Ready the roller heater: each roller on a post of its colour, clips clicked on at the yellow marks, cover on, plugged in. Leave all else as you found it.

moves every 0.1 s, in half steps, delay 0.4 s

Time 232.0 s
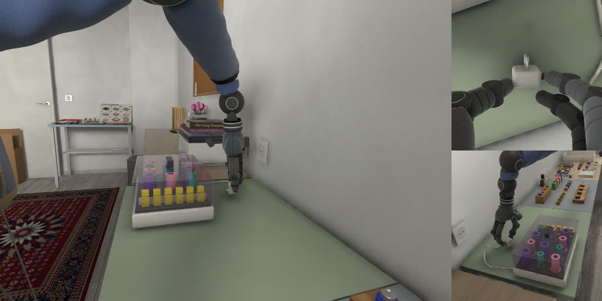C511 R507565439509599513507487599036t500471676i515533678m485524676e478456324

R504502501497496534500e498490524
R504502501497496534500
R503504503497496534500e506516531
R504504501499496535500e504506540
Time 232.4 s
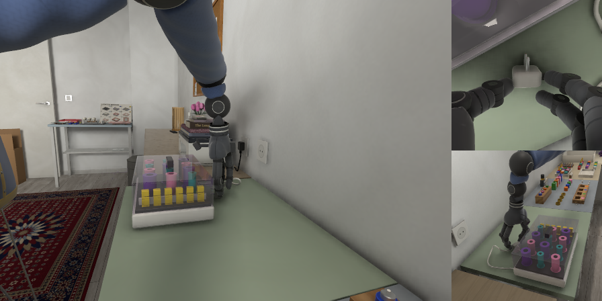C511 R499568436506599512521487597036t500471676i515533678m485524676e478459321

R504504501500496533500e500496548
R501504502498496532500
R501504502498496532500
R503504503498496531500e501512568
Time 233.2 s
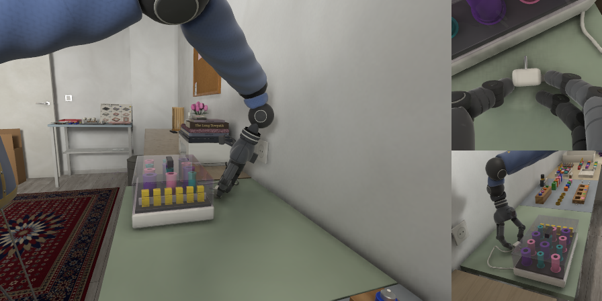C511 R500569436457590510521499598035t500471675i515534678m485524676e479459336

R496486501507494498500t500512497i500485497m500496499
R496474501514488495500t500526490i500474492m500486495e496486474
R498470501527480493500t500539481i500462486m500475490e498488454
R498474501537472491500t500537480i500456482m500478490
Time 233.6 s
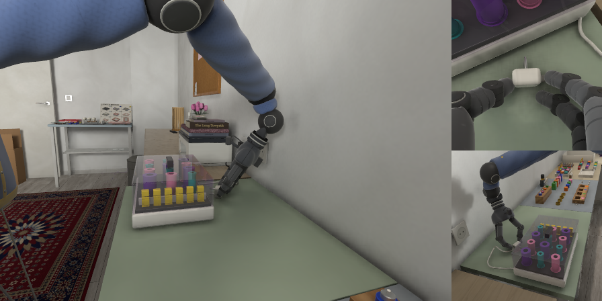C511 R500569436449585509520502598036t500471675i515534678m485524676e479459342

R499478502540468488500t500532483i500448478m500485494
R503478505541468484500t500526487i500443475m500493498
R502478509542470482500t500524489i500442475m500496500
R500480508542470482500m500496499
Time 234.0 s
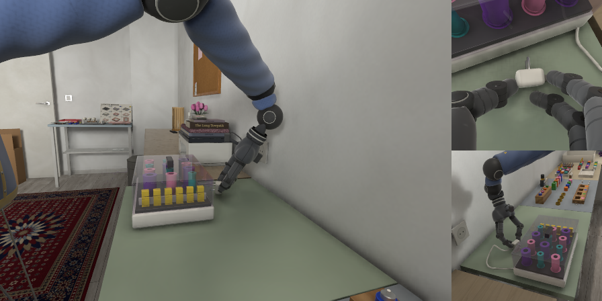C511 R500565436451586514511490599022t500480673i515539680m485511671e478457335

R501480511540470480500
R503480511541470478500
R503480513540470475500t500523489i500443476m500498499e496514445
R505482514538472475500t500521490i500444477m500499500e495514449
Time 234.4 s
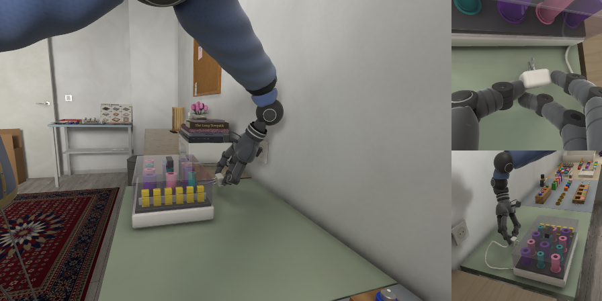C511 R501561438456584531482457589012t500487670i515543682m485499668e478459316

R504484516538472473500e496518453
R506486516537472470500t500520491i500446478m500501500
R506484516535474468500t500519492
R506484518536476466500i500447478
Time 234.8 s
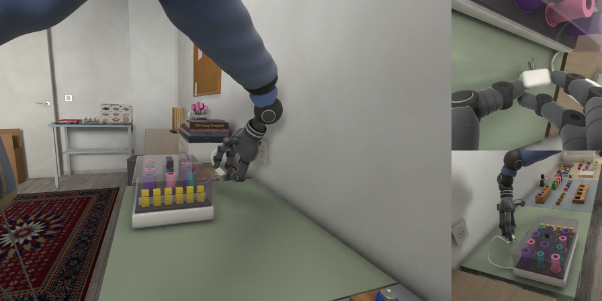C511 R502556441461580546455440566012t500486671i515542682m485499668e477461304

R505484520534476465500t500518492m500501500
R507484520534476464500t500518492i500449479m500501501
R509486521532478463500m500502501e495518470
R509488521531478461500t500517493i500450480e496518474
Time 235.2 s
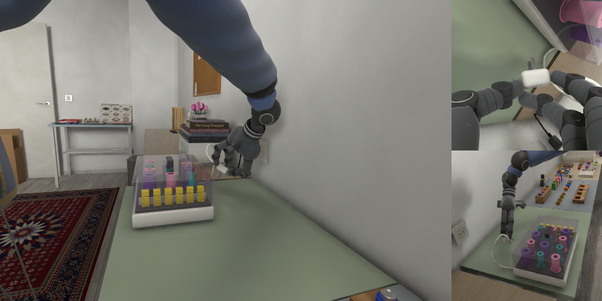C511 R504554444467574558433438541013t500485672i515542682m485500668e476463297

R509488521530480458500e498522477
R509490521530482458500t500516494i500451480m500501501e499522481
R509490521530482458500
R508490523528484456500t500516494i500453481m500502501
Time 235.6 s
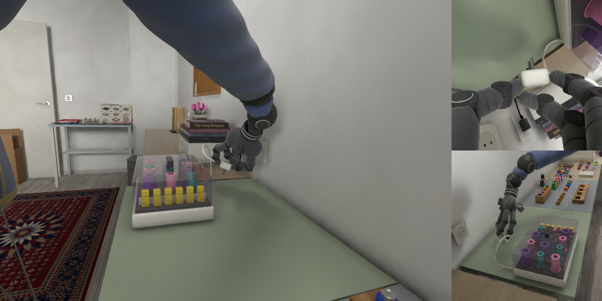C511 R506550449476565572411456509015t500484673i515541682m485501669e474467290

R510490523526486455500t500515494i500455483m500502501
R511492521525486453500t500514494i500458484m500503501e502522492
R511494521523488452500t500514494i500457483m500503501e502522492
R511492521523490452500e503522497
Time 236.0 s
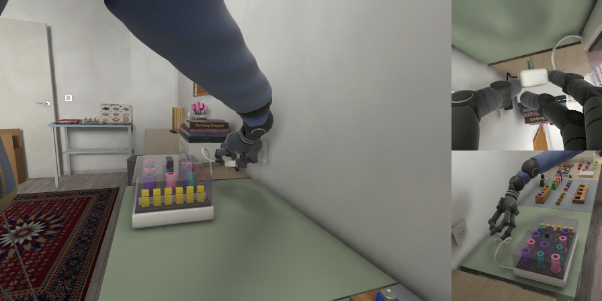C511 R509548454484555582401487489017t500482674i515540681m485502670e474471286

R511492521523490450500t500518493i500456483m500499500
R511492521521492450500t500523490i500454481m500496498
R511496520519496449500t500525489i500453480m500495498
R511496520519496449500t500526489i500451479m500495498e507528506
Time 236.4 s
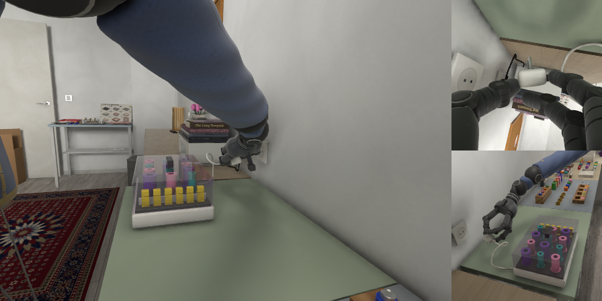C511 R512546459492545589404520481020t500479675i515539681m485505671e474473285

R512494518518498449500t500525489m500497499e508526510
R512494518516500448500t500524490i500451480m500499500e508528510
R511498515516500448500t500522491i500455482m500501501e508534510
R513498514514502446500t500521492m500503501e509534515
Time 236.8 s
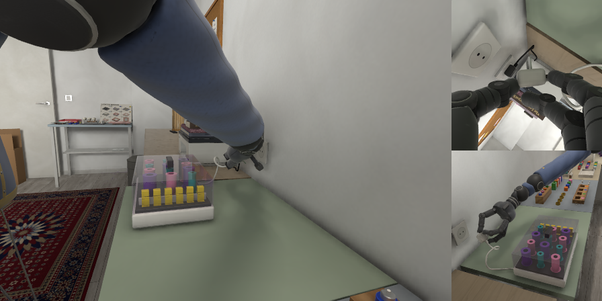C511 R516545464502530595423561482018t500479675i515539681m485502669e476479286

R513498514514504446500t500520493m500503501e509532519
R511496513512506447500t500519493
R512498511512508447500t500519493m500502501
R510498509511510451500t500518493i500456483
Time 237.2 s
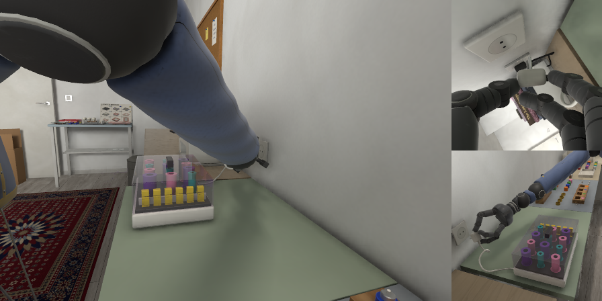C511 R518544467509518598449585489017t500480675i515539681m485500669e477483288

R507498504506506470500
R499498502503502490500m500501501
Ri500457483
hold
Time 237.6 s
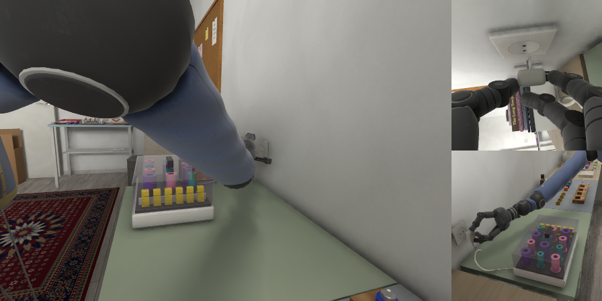C511 R523544470519503598491600499020t500479676i515538681m485503670e479490292

R498496501501500498500
Rt500517494m500501500
R499496502495498503500
R501492502487496509500
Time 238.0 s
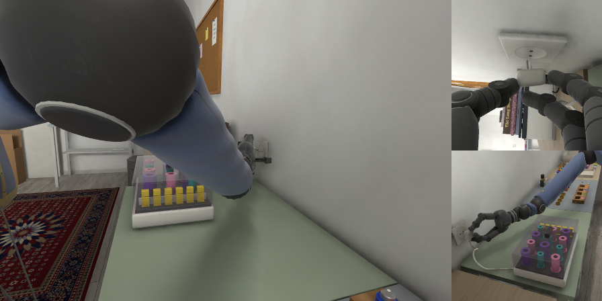C511 R523544470521499598499600501020t500479676i515538681m485504671e479492293

R503488503482494514500e497452503
R503490503479494515500e496444507
R505492503484496512500
hold
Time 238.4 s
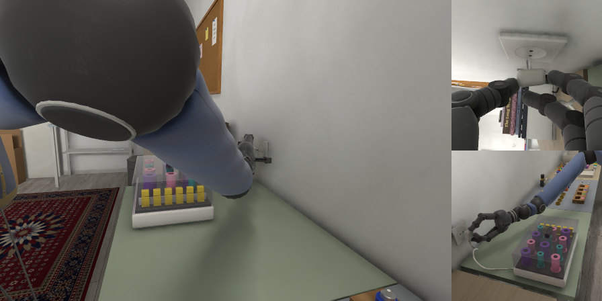C511 R523544470521500598499600500021t500478676i515538681m485505671e479491293

R503496503
R505496503498500499500
R507496504
R509496506
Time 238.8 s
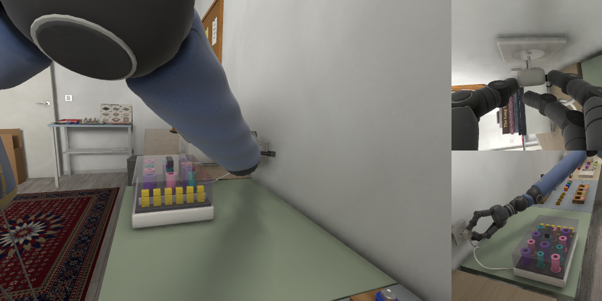C511 R525543470516515598488598487021t500478676i515538681m485505671e478480294

R507496504
hold
hold
hold
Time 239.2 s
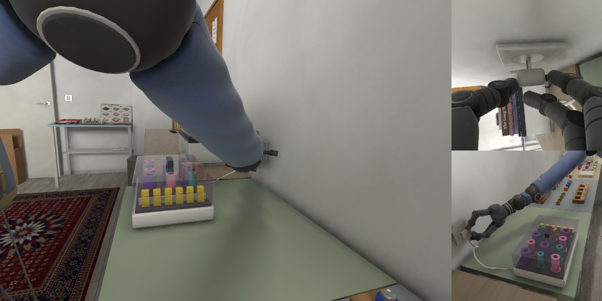C511 R526543471516516598488598486021t500478676i515538681m485505671e478479294

R507496504
R513496507
R515496512t500516494i500458483
R514496516
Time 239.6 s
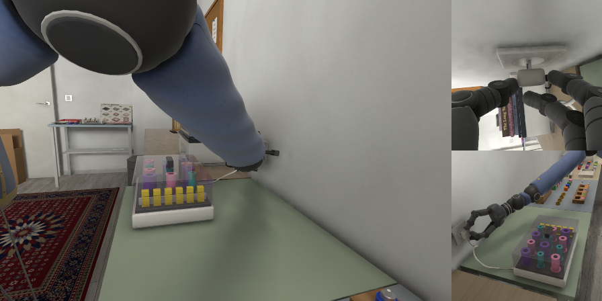C511 R527543471515516598488598486021t500478676i515538681m485505671e478480295

R518496519
R523496524t500526488i500461488m500498499
R521496524t500528486i500459487m500496498
R516498519t500529485i500456486m500495498
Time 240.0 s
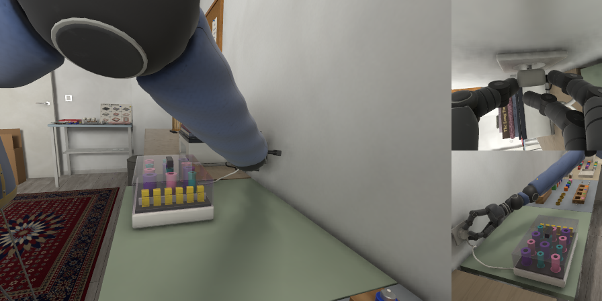C511 R529543472515516598487598486021t500479676i515539680m485505671e479480297

R509500506t500530484i500454484m500492497
R502500494t500532482i500451483m500490496e498504491
R500500492t500533482i500451482e500506494
Rt500532482e501512496
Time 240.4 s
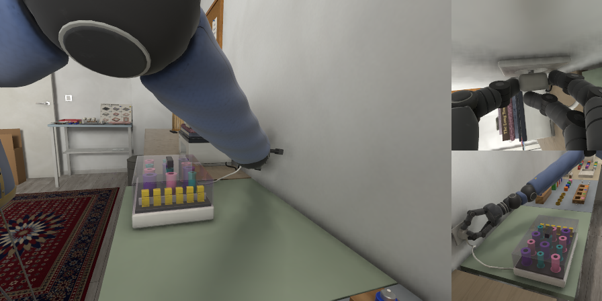C511 R530542473515517597487598485020t500481674i515540681m485506671e479480298

Rt500531483i500452482m500496498
Rt500529485i500454484m500498500
Rt500522490i500465490m500499500
Rt500508497i500488498m500499500
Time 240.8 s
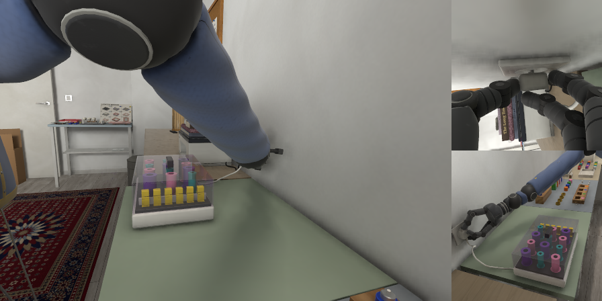C511 R530542473515517597488598485018t500481674i515540681m485502670e479479298

Rt500499500i500501500m500501500
Rt500498500i500502500m500502500
Rt500497499i500504499m500504500
Rt500497500i500505500m500505501
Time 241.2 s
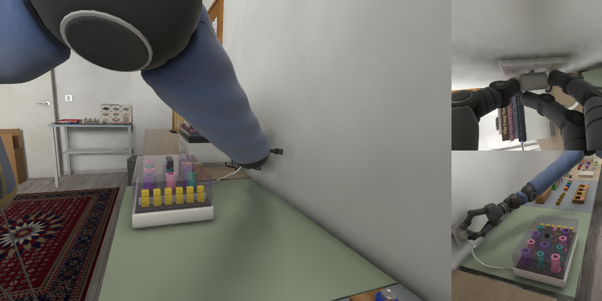C511 R530542473515517597488598485018t500481674i515540681m485502670e479479298

Rt500487501i500506499m500527506
Rt500487502i500500499m500535508
Ri500495498m500537507
R498498501i500492498m500520503
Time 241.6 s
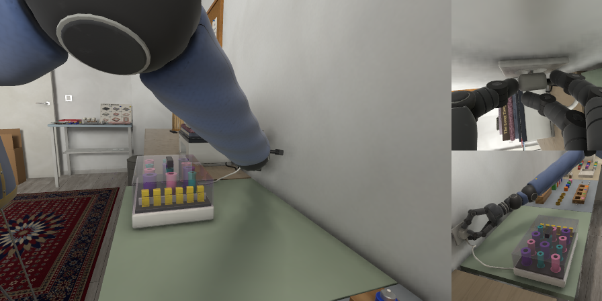C511 R531542472515516598488598486024t500477674i515542681m485504670e479479297

Ri500492499m500502501
Rt500499500m500494500
R496496501m500493500
hold
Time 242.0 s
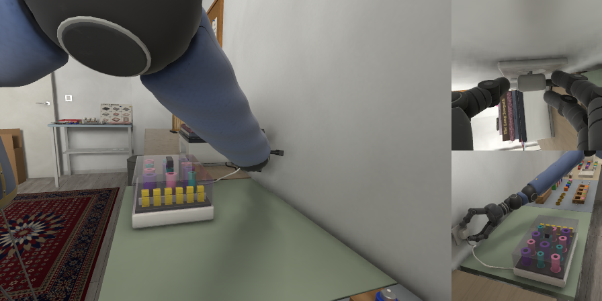C511 R531543472516516598488598486054t500465676i515542679m485540678e479480297

R494496500
hold
R496498501i500499499
R496498501i500498499
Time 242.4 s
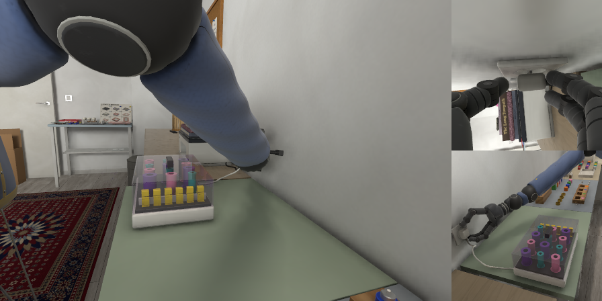C511 R531543472516516598488598486051t500463676i515536679m485536678e479480297

R492498500
R485496496
R475496493
R469496492
R467494491
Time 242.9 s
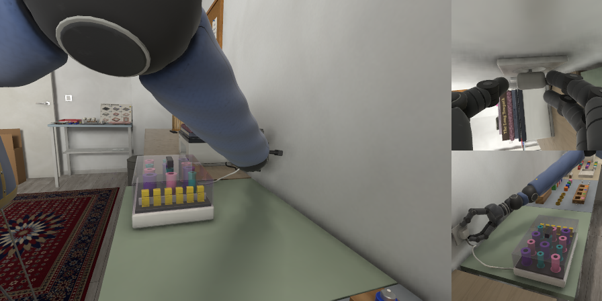C511 R530543472516516598488598486050t500463676i515536678m485536678e479480297

R477484500
R488472513i500500501
R495466519
R499468518e502482517
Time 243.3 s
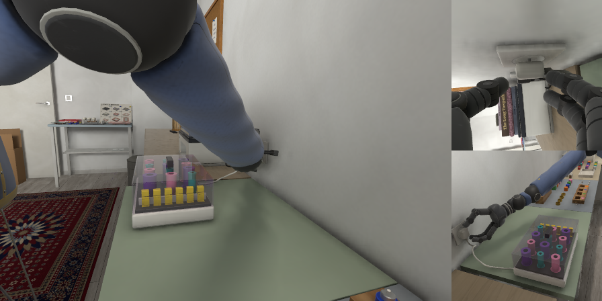C511 R525542470516516597488598486050t500463676i515535678m485536678e478479293

R505478514e502488515
R510490509
R514498508
R520498511
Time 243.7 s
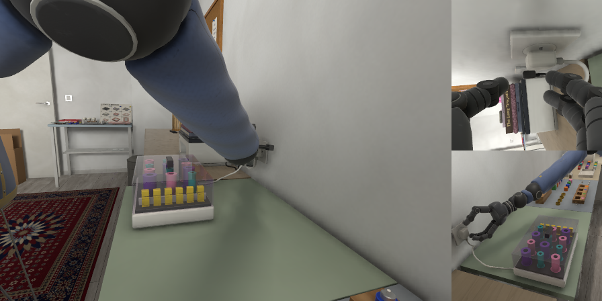C511 R523537473516516598488598486050t500463676i515535679m485536678e478476295

R524498512
R524498512i500499500
R509500504
R491498494i500499501
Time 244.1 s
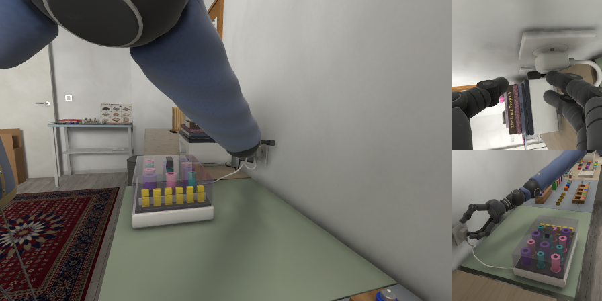C511 R524535474515516598487598486050t500463676i515536678m485536678e478475296

R489500493
hold
R494494498
hold
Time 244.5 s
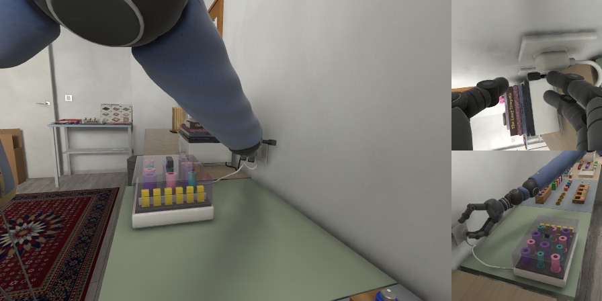C511 R525535475515517597486598485050t500463676i515536677m485536678e478475296

hold
R498498501
Rt500495500i500505500m500505500
R496496499
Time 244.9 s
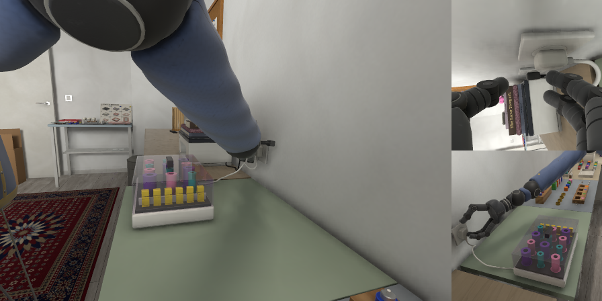C511 R524535474516516597488598486050t500463676i515535678m485536678e478475295

R496494491
R498494477
R494488461e488494466
R485480446e481488447
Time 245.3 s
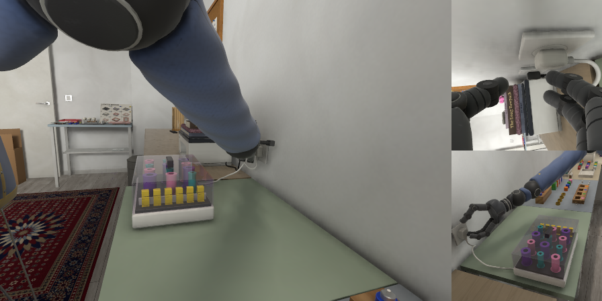C511 R524535474516516598488598486052t500462676i515536678m485536678e478475295

R475470438e475488436
R462460438e469482428
R453452444e468480434
R450444456e466472439
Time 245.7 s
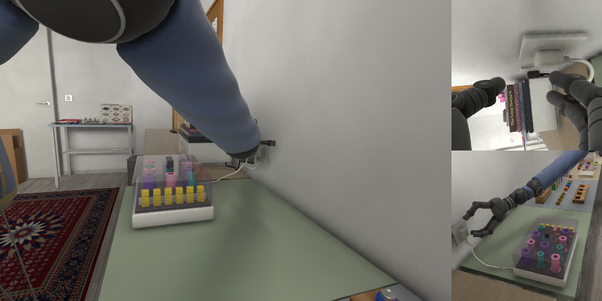C511 R523534467516516597488598486059t500459676i515540678m485540678e475473287

R455448467
R468460481
R482474491
hold
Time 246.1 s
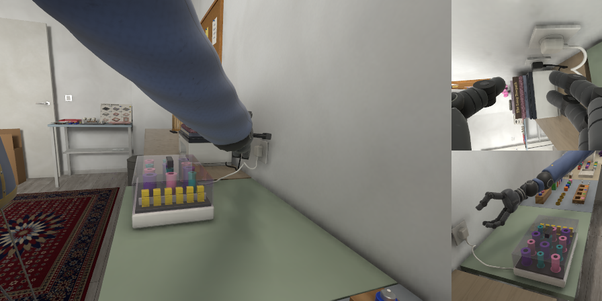C511 R515525454516515597488598486059t500459676i515540678m485540678e468468272

R496496501
hold
hold
hold
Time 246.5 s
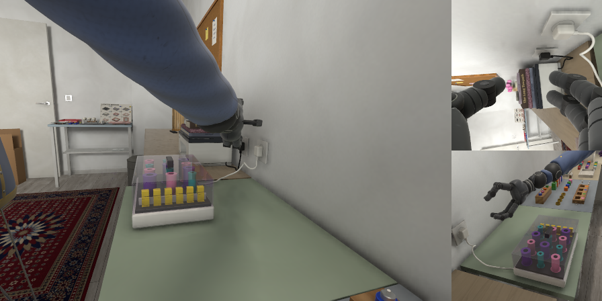C511 R509518450516516597488598486059t500459676i515540678m485540678e465465268

hold
hold
hold
hold
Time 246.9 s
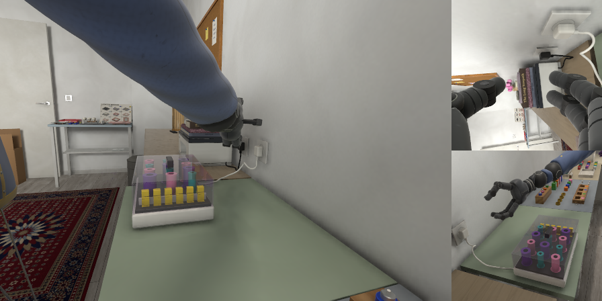C511 R509518449516516598488598486059t500459676i515540678m485540678e465465267

hold
hold
hold
hold
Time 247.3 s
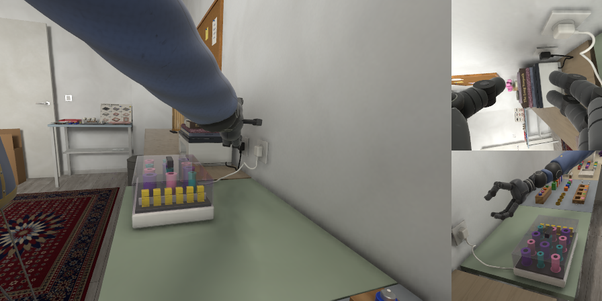C511 R509518449516516598488598486059t500459676i515540678m485540678e465465267

done
